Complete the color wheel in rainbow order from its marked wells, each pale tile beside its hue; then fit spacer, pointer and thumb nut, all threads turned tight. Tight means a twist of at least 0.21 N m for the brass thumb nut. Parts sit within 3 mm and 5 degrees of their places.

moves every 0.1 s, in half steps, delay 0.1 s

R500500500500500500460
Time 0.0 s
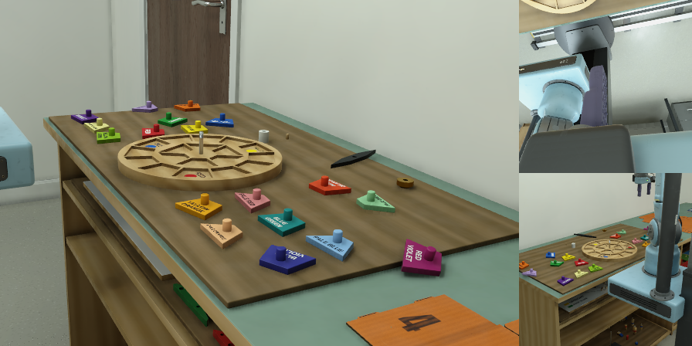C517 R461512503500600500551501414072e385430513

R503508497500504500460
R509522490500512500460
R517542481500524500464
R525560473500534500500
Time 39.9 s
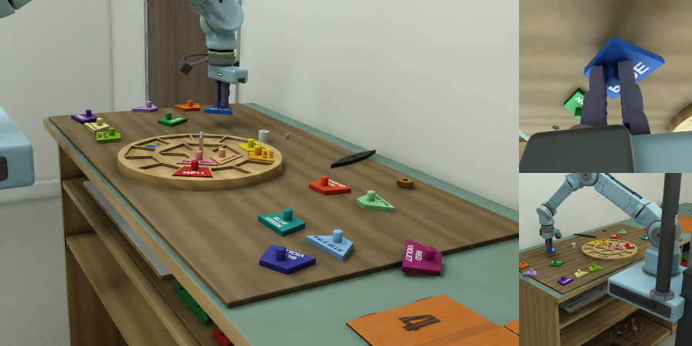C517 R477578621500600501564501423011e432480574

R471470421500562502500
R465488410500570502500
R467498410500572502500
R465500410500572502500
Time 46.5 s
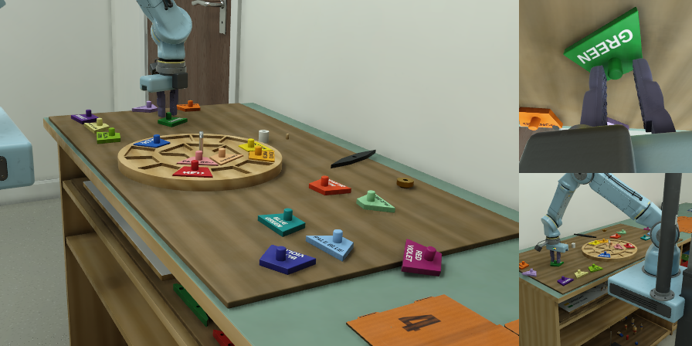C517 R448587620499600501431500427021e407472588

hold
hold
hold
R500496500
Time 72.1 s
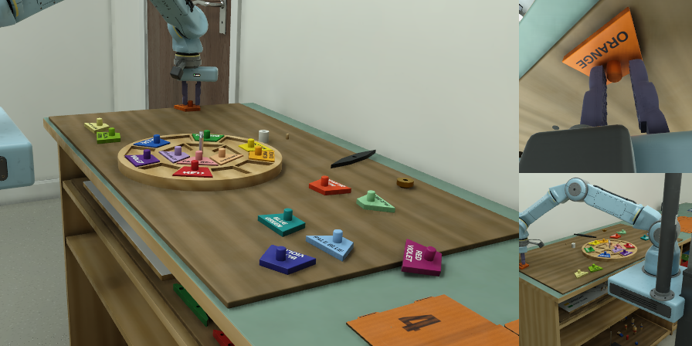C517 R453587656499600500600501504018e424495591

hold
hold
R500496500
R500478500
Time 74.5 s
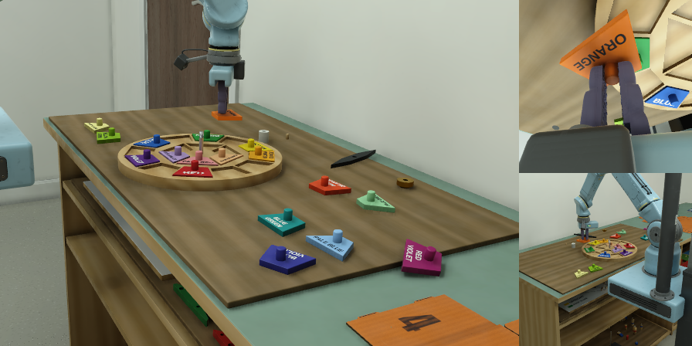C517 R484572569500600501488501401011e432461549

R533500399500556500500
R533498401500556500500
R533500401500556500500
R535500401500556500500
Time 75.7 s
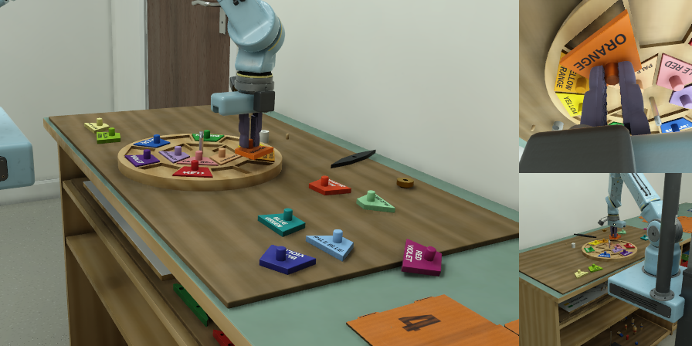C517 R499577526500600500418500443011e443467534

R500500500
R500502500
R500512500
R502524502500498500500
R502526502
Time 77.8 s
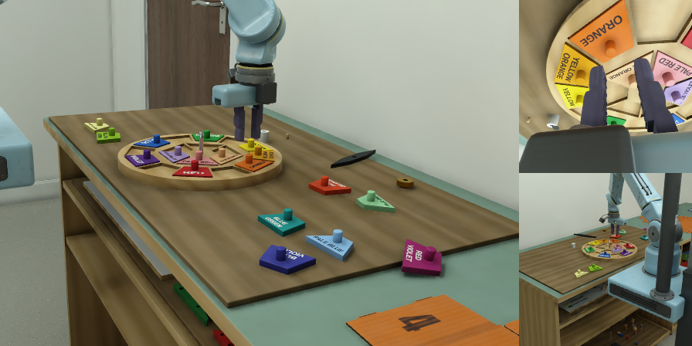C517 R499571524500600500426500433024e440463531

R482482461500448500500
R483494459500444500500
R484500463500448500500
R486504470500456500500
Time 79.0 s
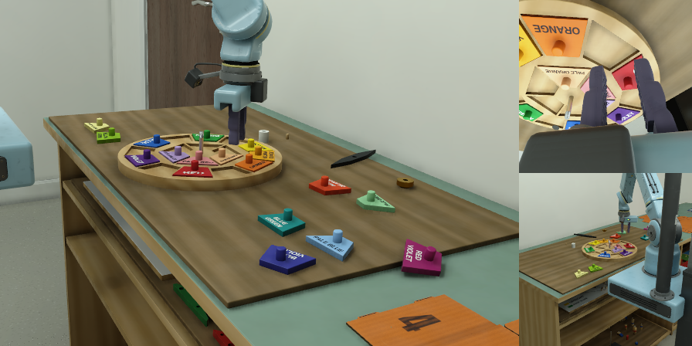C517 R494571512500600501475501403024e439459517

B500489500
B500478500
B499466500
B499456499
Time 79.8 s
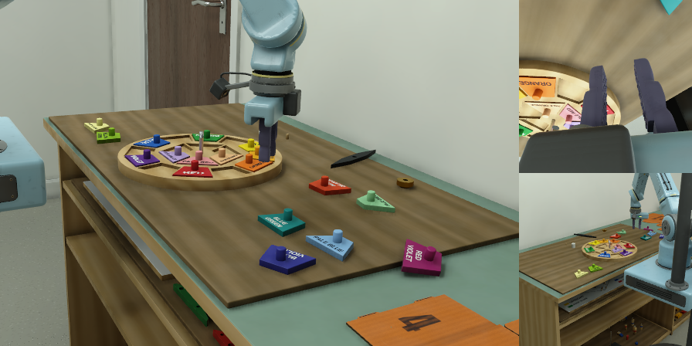C517 R510571483500600501475501403024e455459488

B499438499
B499442499
B499446499
B499454500
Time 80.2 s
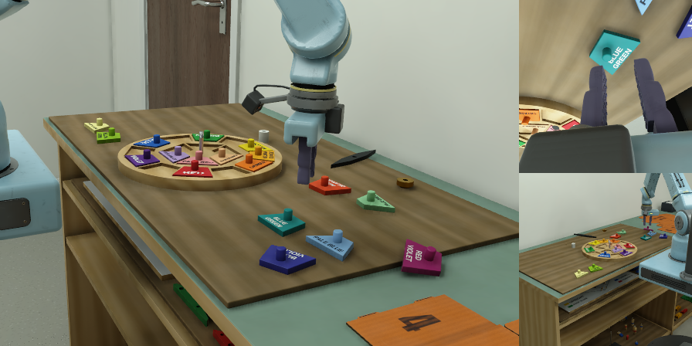C517 R523571460500600501475501403024e467459466

B500463500
B500475500
B499486500
hold
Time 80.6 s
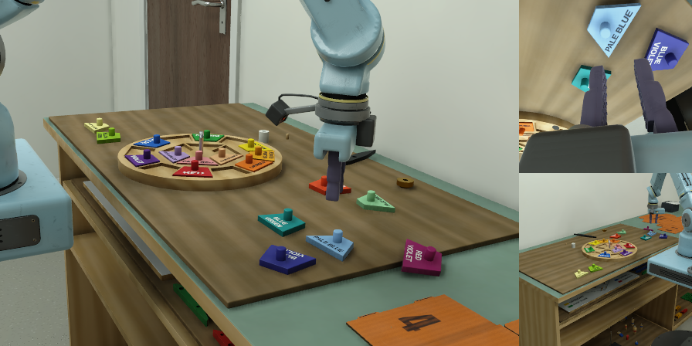C517 R528571450500600501475501403024e473459456

hold
hold
hold
hold
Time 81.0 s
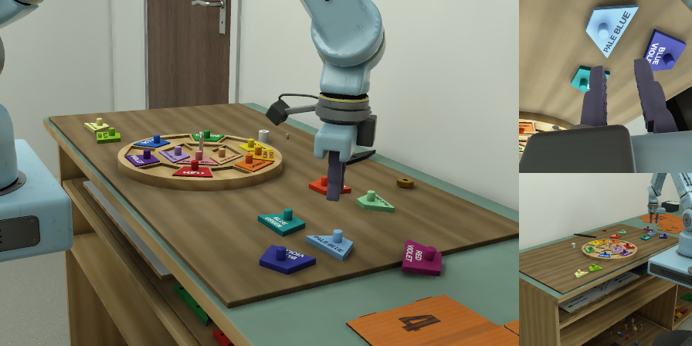C517 R528571450500600501475501403024e473459455

hold
R502510502500492500500
R503520505500482500500
R505532507500472500500
R506538508500466500500
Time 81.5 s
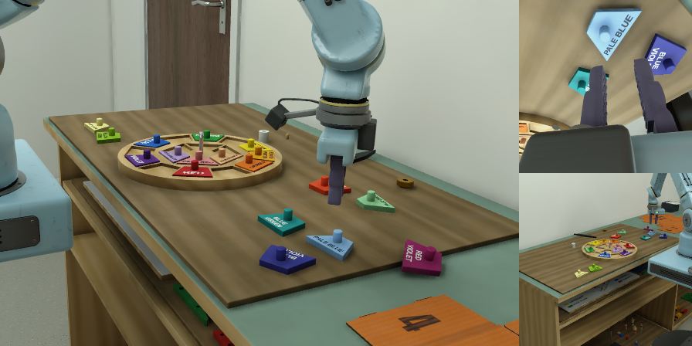C517 R529573450500600501484501401024e476461454

R508536508500468500500
R505532507500474500500
R503530505500484500500
R502532500
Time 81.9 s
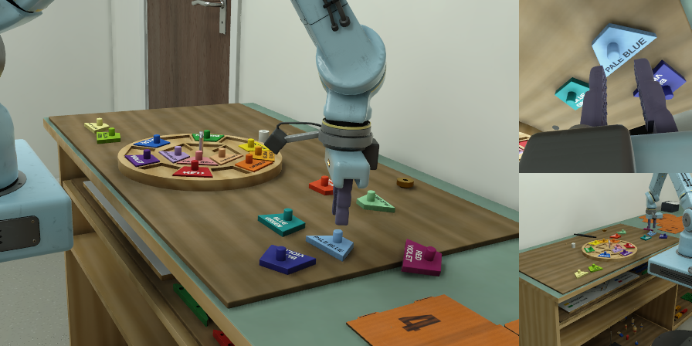C517 R530581452499600501506501400024e480466453

R500528498
R498524498500502500497
R500516498
R500510498
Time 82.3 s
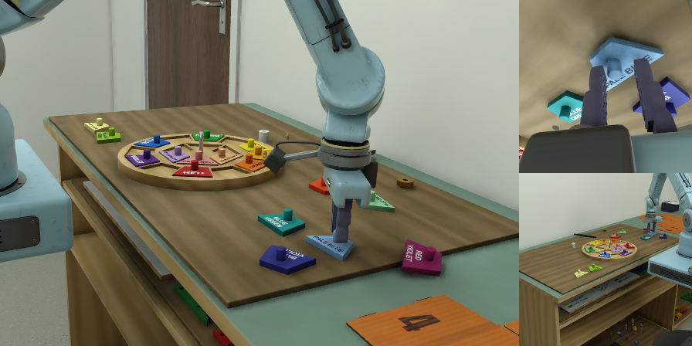C517 R530587451499600501506501400021e482469452

hold
hold
R500500500500500500478
hold
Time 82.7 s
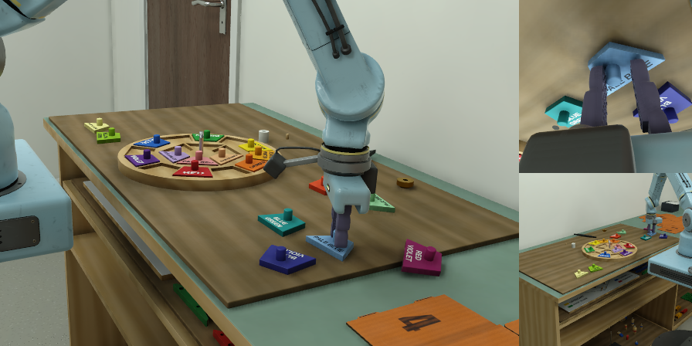C517 R530588451499600501506501400021e483470452

hold
hold
R500496502
R500478502
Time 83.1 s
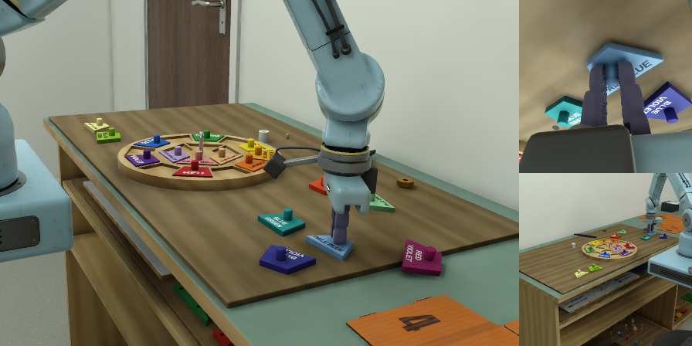C517 R530588451499600501506501400011e483469452

R500458500
R497438503
R491424510500504500500
R479424530500512500500
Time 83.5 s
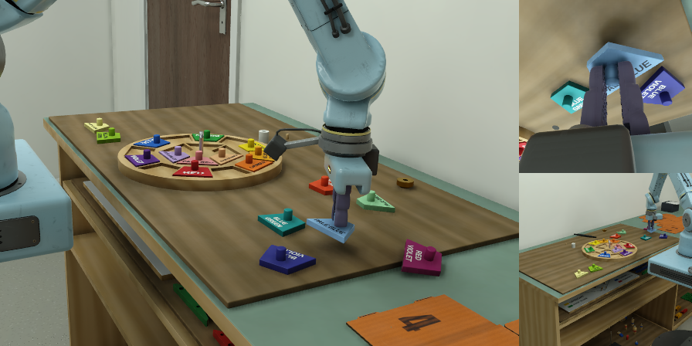C517 R530577452500600501506501400011e476462453

R466432552500518500500
R453458571500524500500
R446482582500528500500
R443496585500530500500
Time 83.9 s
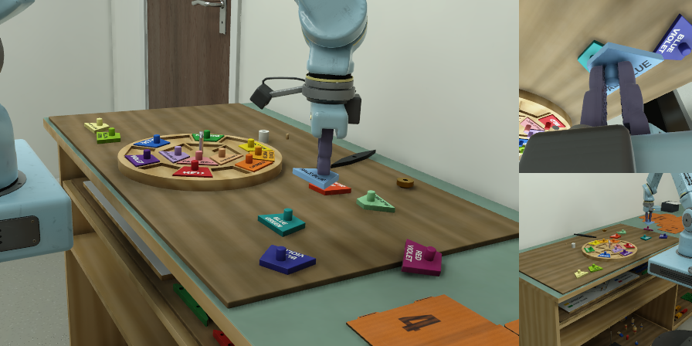C517 R521565464500600501490501400011e466452463

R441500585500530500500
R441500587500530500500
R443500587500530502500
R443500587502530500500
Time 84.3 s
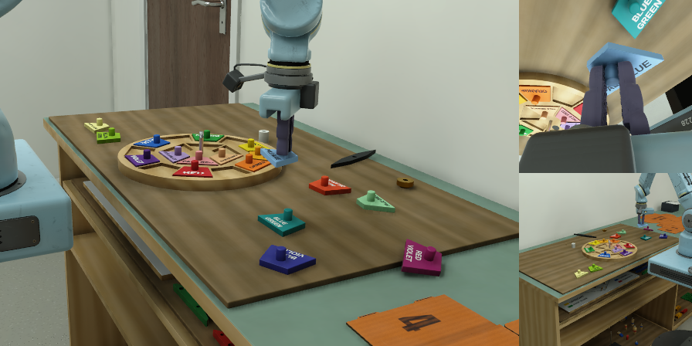C517 R510565480500600500471500404011e460450473

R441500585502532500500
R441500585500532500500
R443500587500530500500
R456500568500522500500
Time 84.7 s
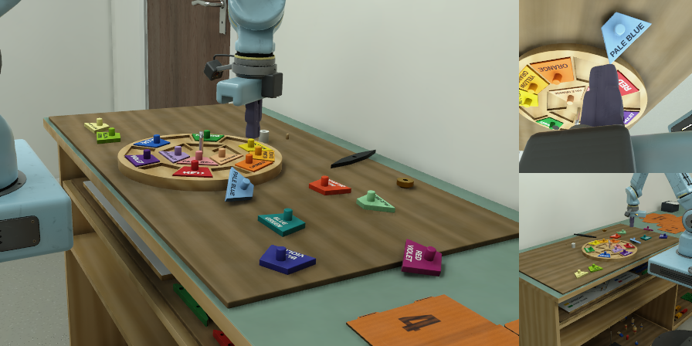C517 R496565501500600500447500415000e448447489

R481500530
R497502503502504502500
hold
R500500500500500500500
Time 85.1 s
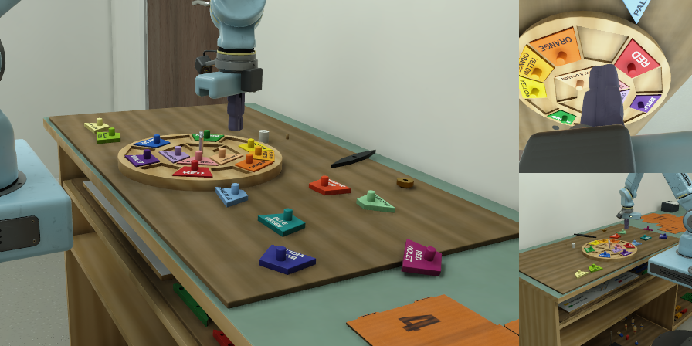C517 R491565507500600500440500420000e446447491

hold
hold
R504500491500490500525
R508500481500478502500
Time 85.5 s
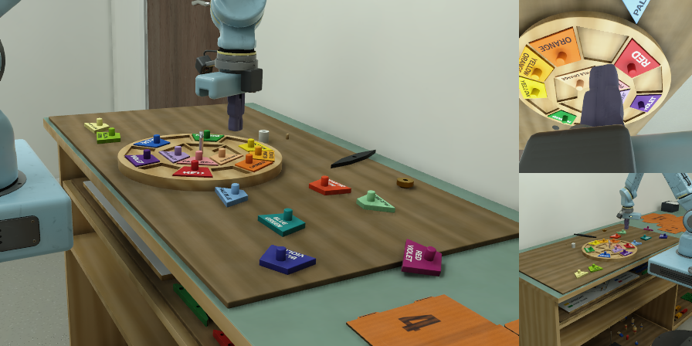C517 R491565507500600500441500419000e447447490

R513500468500466502500
R518500459500454502500
R522500448500444502500
R524500442499436504500
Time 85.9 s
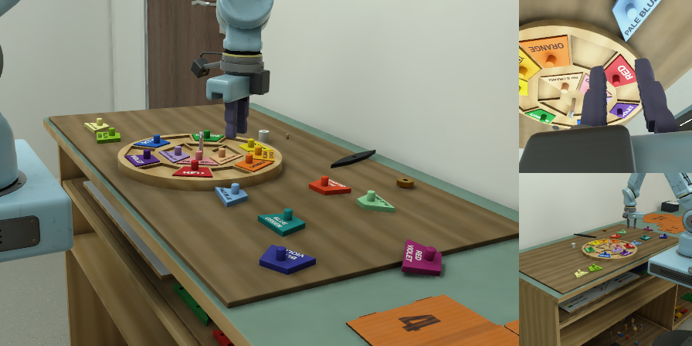C517 R495565500499600500467500406025e451447483

R524500440499434504500
R526500440501434504500
R526500440501434504500
R524500440501432504500
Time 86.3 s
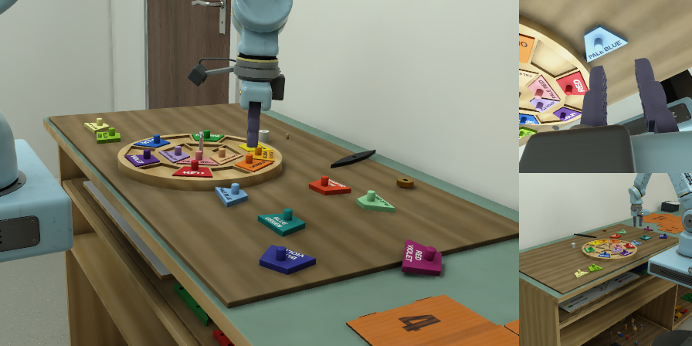C517 R500565487496600499516500401025e457448471

R524502440501432504500
R526504440503432505500
R526520442503434505500
R523540444503438503500
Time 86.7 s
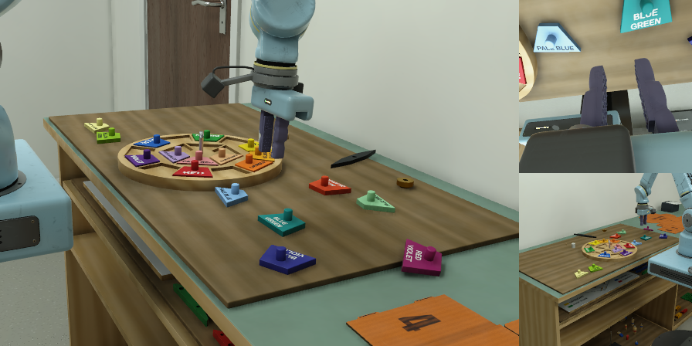C517 R505566475493600498557502418025e461449463

R517558461503456503500
R509562478502476502500
R504552493500488500500
R503536497
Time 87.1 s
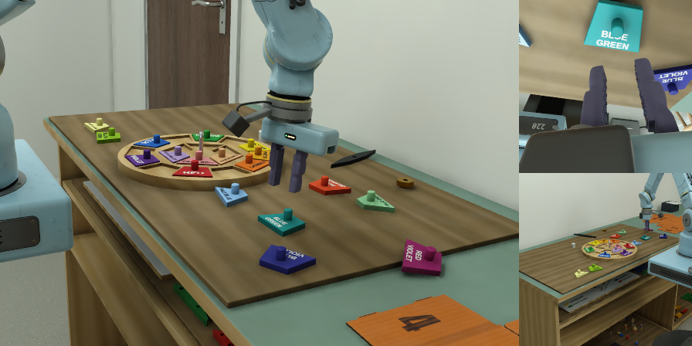C517 R509576467491600498581506442025e471456455

R500516498
R500504500
hold
hold
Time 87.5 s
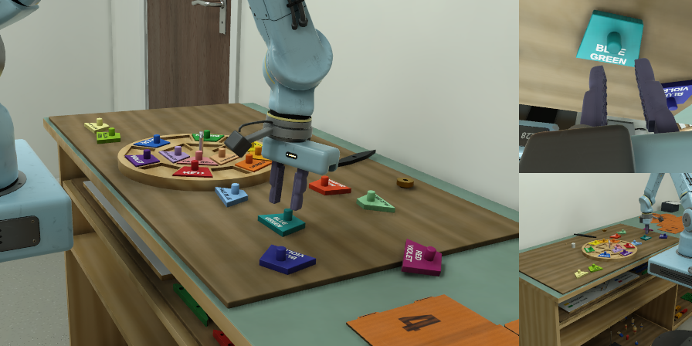C517 R509581466492600498582505443025e474459456

R494490509
R485480519500500498500
R472480541501500496500
R460486558501500494500
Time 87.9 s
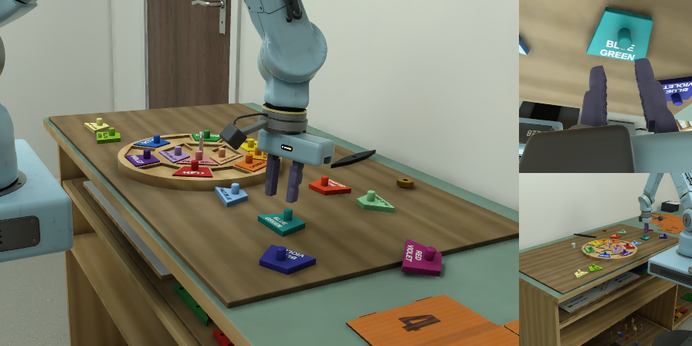C517 R506578471493600498582504443025e471456458

R448492576501500494500
R442498583503500495500
R446504576503500495500
R455510561501502494500
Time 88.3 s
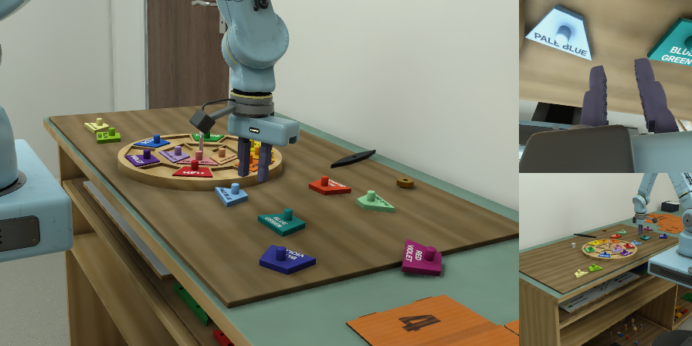C517 R494578487498600500582502443025e464452470

R470516540
R484520525
R494514509502500500500
hold
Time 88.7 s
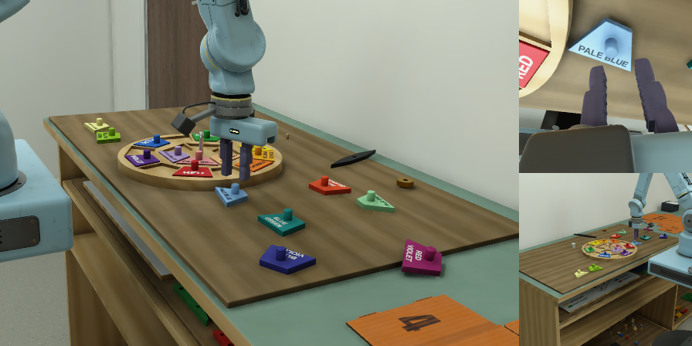C517 R490581493499600500582501442025e464454477

R500500498
hold
hold
hold
R503512507
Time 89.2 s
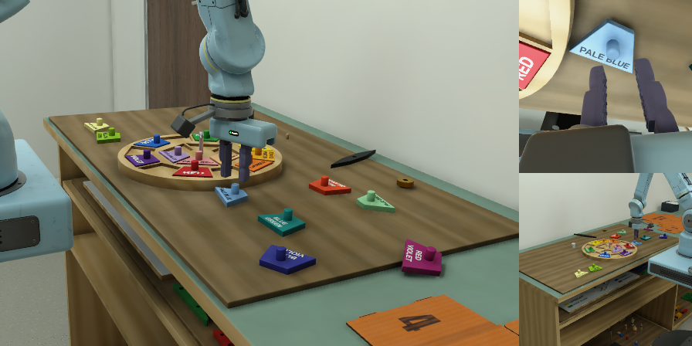C517 R490581493499600501582501443025e464454476

R506524512
R506528508
R504522501500500500496
R502516498
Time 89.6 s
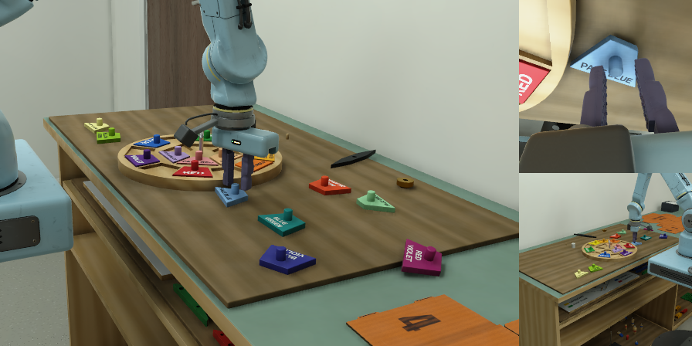C517 R491586494499600500582501443025e467457478

R502510498
hold
R500502500
R500502500500500500479
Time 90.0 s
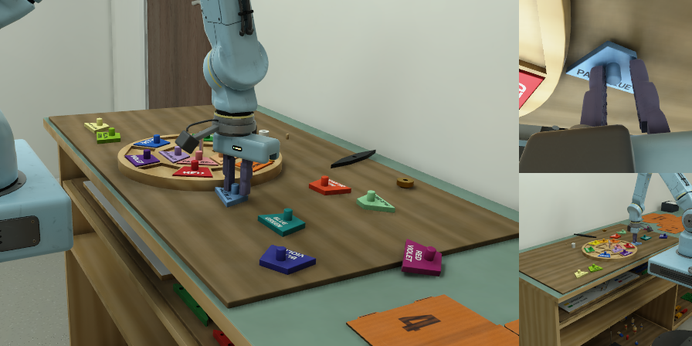C517 R491588494499600501582501443021e469459479

R500500500
hold
hold
R500496500
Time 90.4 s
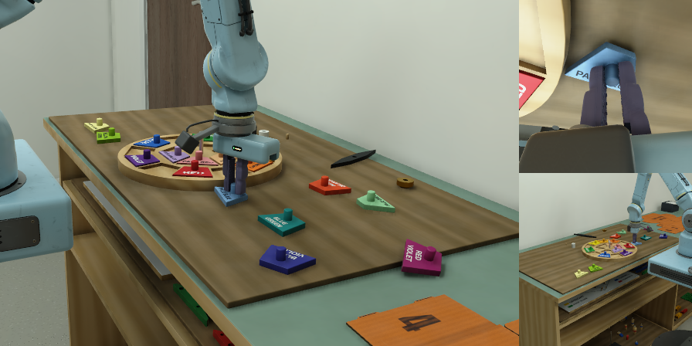C517 R491588494499600500582501443011e469459479

R500478500
R500458500
R497438503500502500500
R493426511500506500500
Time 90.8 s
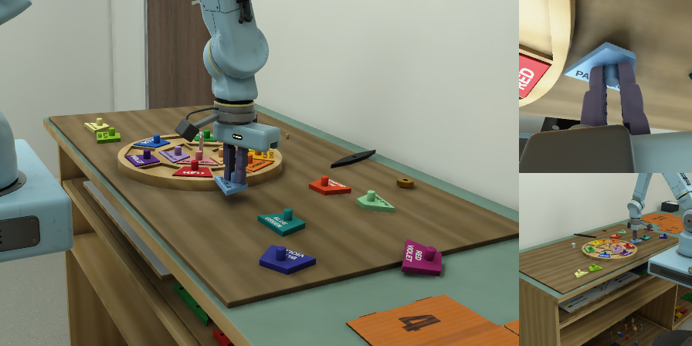C517 R491581494500600501582501442011e466456477

R482424533500514500500
R473434553500524500500
R466460566500530500500
R463482572500534500500
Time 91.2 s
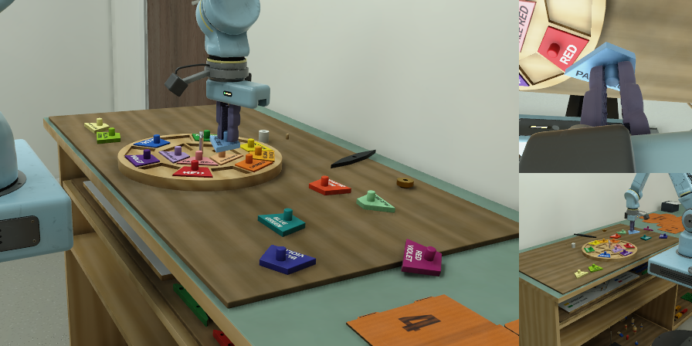C517 R487566503500600501573500432011e453446477

R462496575500536502500
R462500577500536500500
R462500575500534500500
R462500575500534500500
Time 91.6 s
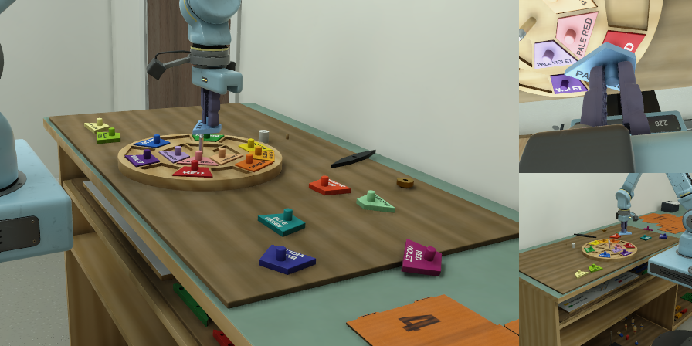C517 R478565519500600500552500415011e445445487

R463500573502536500500
R462502575502536500500
R462508575500534500500
R463518572500532500500
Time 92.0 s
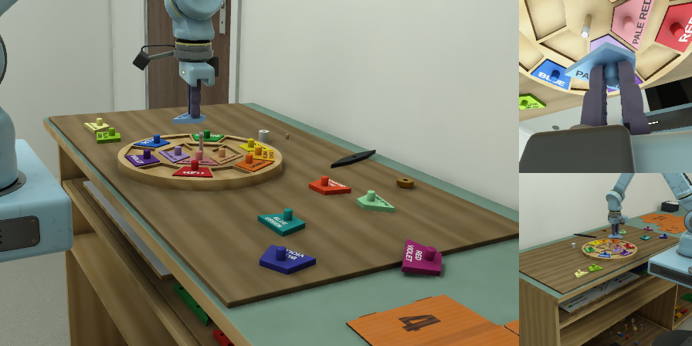C517 R470565535500600501528501404011e438447498

R471536555500526500500
R481550537500518500500
R492548519
R499534506502502500500
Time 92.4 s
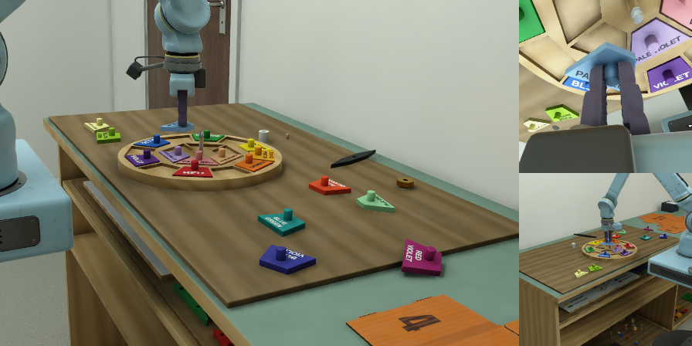C517 R464575546500600500511500401011e436455512

R500518500
hold
hold
hold
hold
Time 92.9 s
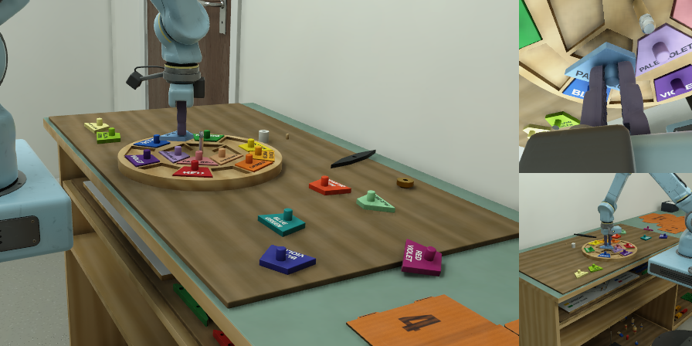C517 R464577546500600501511501401011e437456513

hold
R500512500498502500500
R500524500
R500526500
R498522498
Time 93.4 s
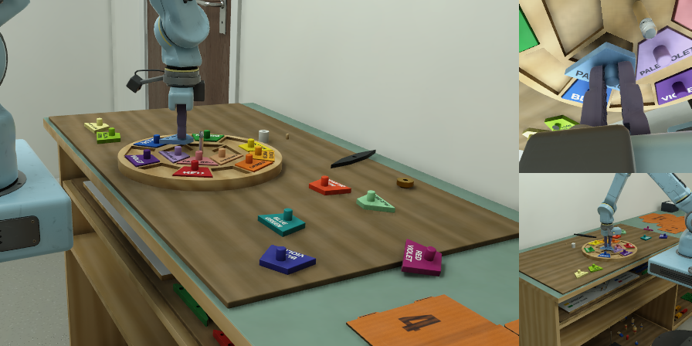C517 R464580546500600500510500401011e438458515

R498518500
R500516500
R500510500
R500504500
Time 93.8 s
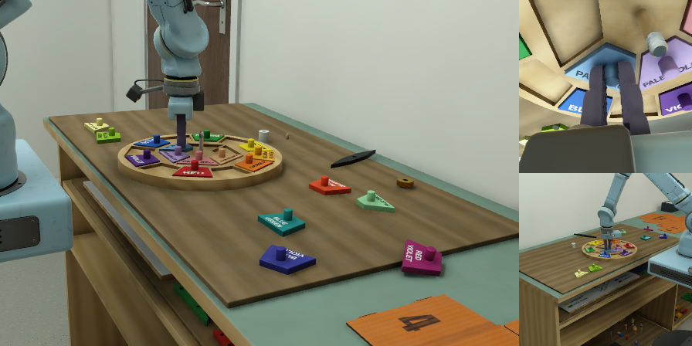C517 R464584546500600500510500401011e439460516

hold
hold
R500502500500500500514
hold
hold
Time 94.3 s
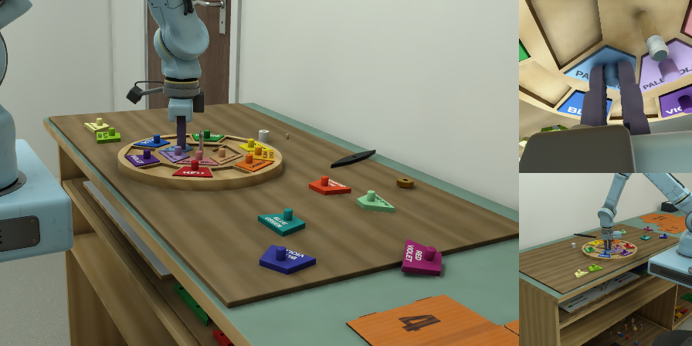C517 R464584546500600500510500401018e439461517

hold
R500484502
R501456504
R487446511500488500500
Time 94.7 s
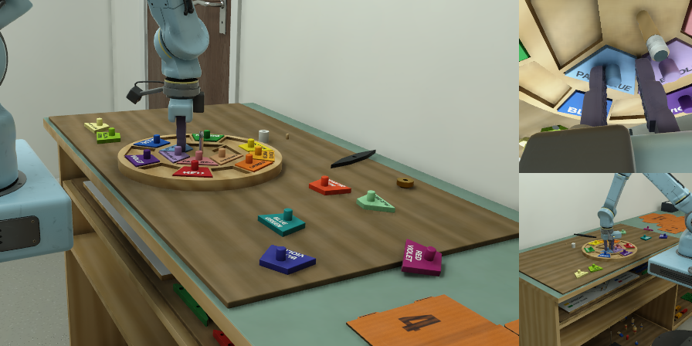C517 R464582546500600500510500401025e438458515

R466456523500468500500
R447474535500450500500
R435488542500438500500
R430498547500430500500
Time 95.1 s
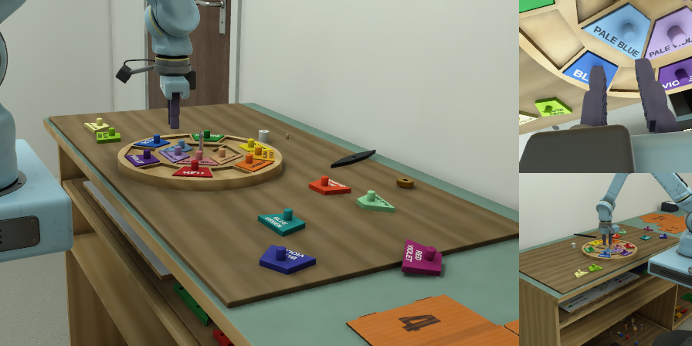C517 R457574550500600500531500405025e433454513

R427500549500428500500
R428500547500430500500
R428500547500430500500
R428502545500430500500
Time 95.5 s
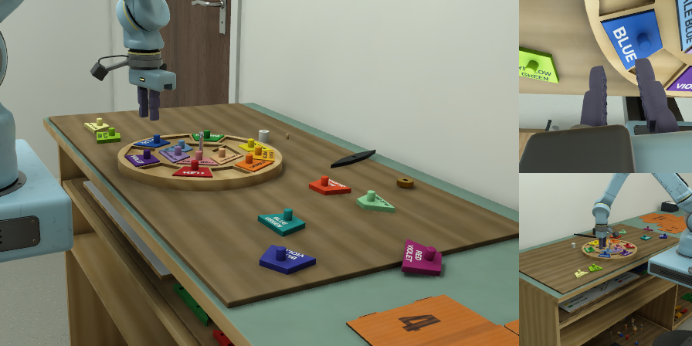C517 R440574562500600500579500439025e426455517

R428502545500430500500
R432510544500436500500
R444522536500446500500
R461532526500462500500
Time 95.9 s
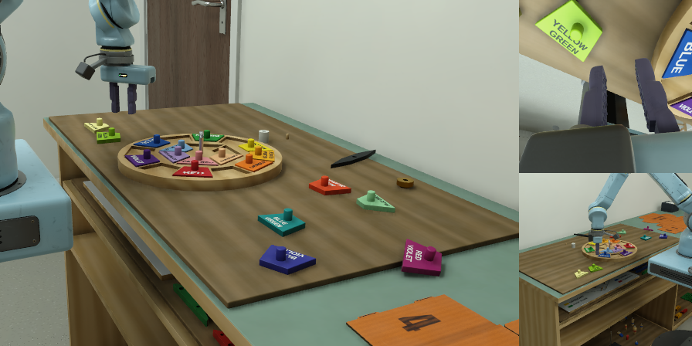C517 R425575571500600500599500485025e423459523

R480532514500480500500
R493524505
hold
R500502500
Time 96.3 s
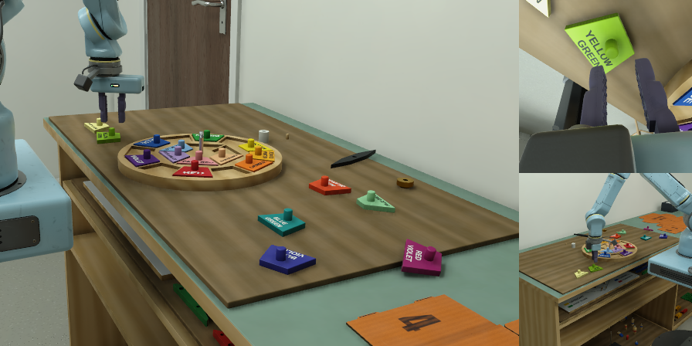C517 R421581574500600499600500498025e422463526

hold
hold
hold
R501512506
R500522510
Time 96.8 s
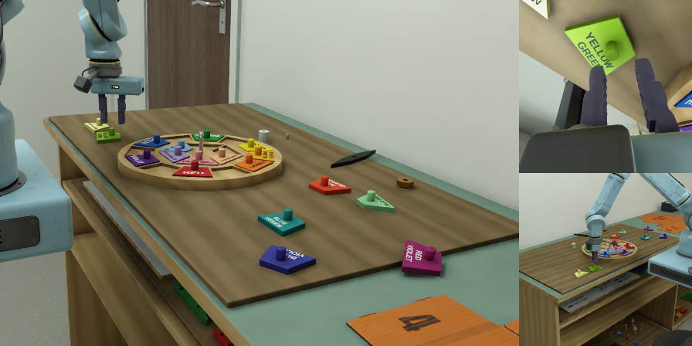C517 R421581574500600500600500498025e422463526

R500526508
R502522502500498500496
R502516500
R502510498500500500477
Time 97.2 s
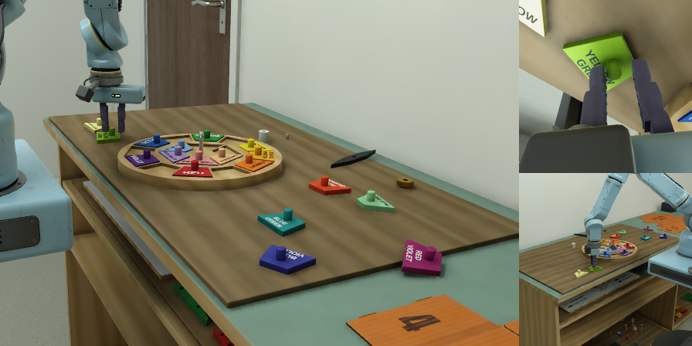C517 R421587575500600500600500499021e423467530

hold
R500502500
hold
R500498500
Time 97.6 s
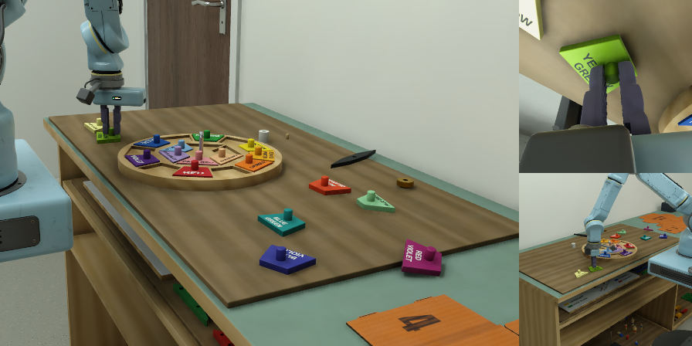C517 R421587575500600500600500498011e423467530

R500480500
R502458500500502500500
R513442497500514500500
R528438494500530500500
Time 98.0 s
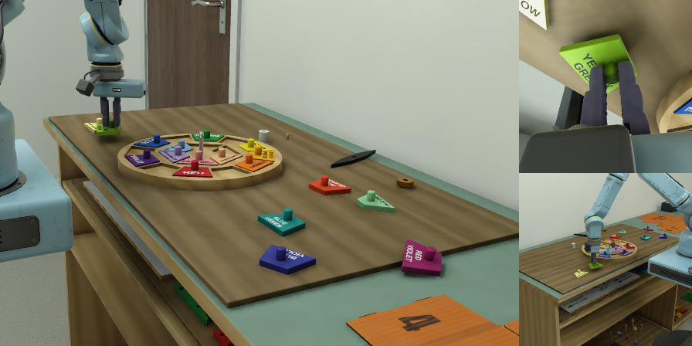C517 R421581575500600500600500497011e423465528

R547452490500546500500
R560470489500560500500
R567488487500566502500
R569496487500566500500
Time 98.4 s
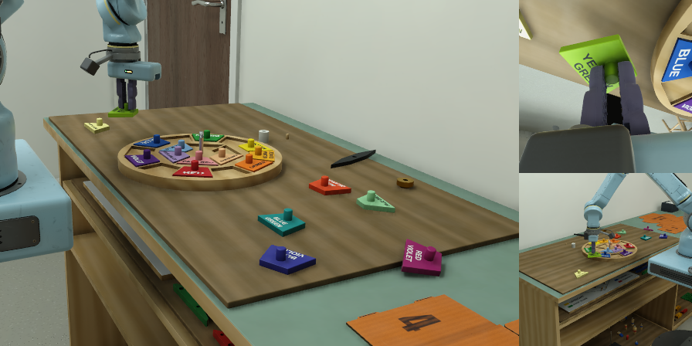C517 R432572573500600500592500460011e424458521

R567500487500566500500
R566500489500568500500
R569500487500568500500
R567500487500566500500
